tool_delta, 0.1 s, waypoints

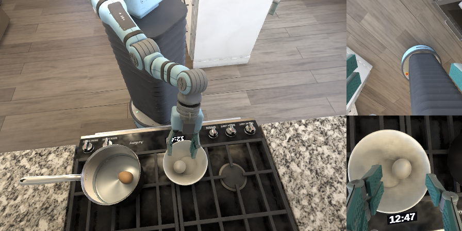R 11 589 201, -12 87 -48, -99 -15 -3, 62. L 395 458 731, 0 100 0, -63 0 -78, 120. Camera 905, -2 87 48, 100 3 0

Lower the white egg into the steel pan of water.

R497496521499501504493 L499501500
